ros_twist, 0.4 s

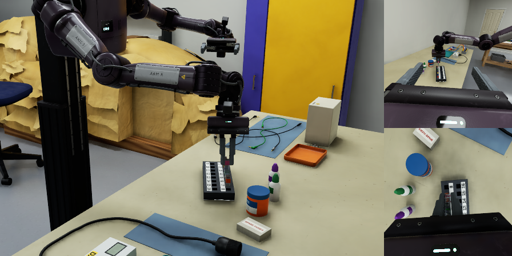R 668 -271 105, 12 -28 -95, -93 -37 -1, 12. L 482 171 332, 23 -97 -8, -97 -24 -1, 110. Camera 965 -1260 555, -36 87 -33, 92 38 2

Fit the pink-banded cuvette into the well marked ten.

right_twist: {linear: {x: -0.106, y: 0.140, z: 0.006}, angular: {x: 0.00, y: 0.00, z: 0.00}}
right_gripper: {position: 0.008}
left_twist: {linear: {x: 0.000, y: 0.000, z: 0.000}, angular: {x: 0.00, y: 0.00, z: 0.00}}
left_gripper: {position: 0.110}
